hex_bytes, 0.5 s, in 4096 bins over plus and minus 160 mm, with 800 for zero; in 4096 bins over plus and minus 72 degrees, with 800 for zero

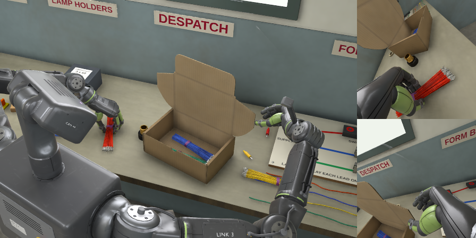R 250 903 1073, -69 54 48, 55 -3 83, 30, tips 15 24 124, 21 69 125, 4 69 125, -13 70 121, -28 72 110. L -249 1099 1244, 1 100 0, -100 1 3, 20, tips 16 -27 124, 21 -62 126, 4 -61 125, -13 -60 122, -28 -57 110. Base. Camera 1114, 0 64 76, 100 0 0

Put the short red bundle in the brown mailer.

8087FF807800800800AFE80080080080080080080080080080080080080080080082A7924F68008027DCF1F80080080080080080080080080080980A7F3800800800800800800
